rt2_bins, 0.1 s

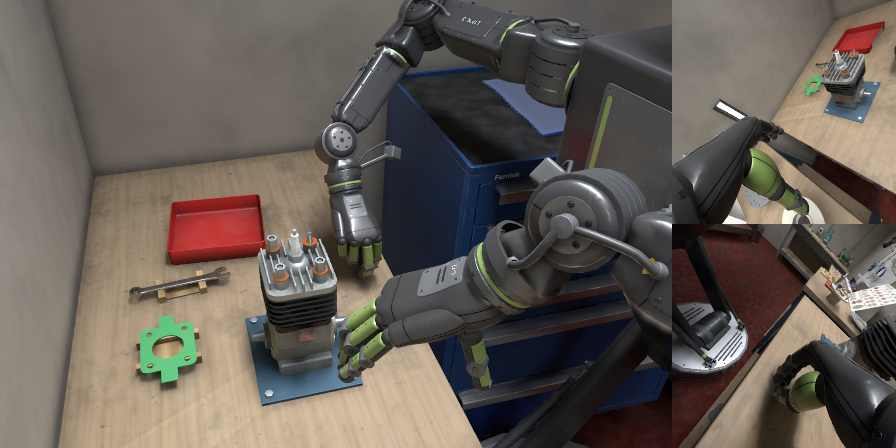R 302 -327 21, 0 1 -100, 5 100 1, 4, tips 15 36 124, 24 54 125, 6 58 125, -10 43 56, -22 42 51. L 453 111 276, 0 0 -100, -78 62 0, 96, tips 15 12 123, 21 -106 124, 4 -106 125, -13 -107 122, -28 -104 102. Base. Camera 667 438 706, -31 -76 -57, -93 38 0

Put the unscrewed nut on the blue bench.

0 127 128 126 128 129 128 255 128 128 128 128 128 128 128 128 128 128 128 128 128 128 128 128 128 128 128 128 128 0 128 128 128 128 128 128 128 128 128 128 128 128 128 128 128 128 128 128
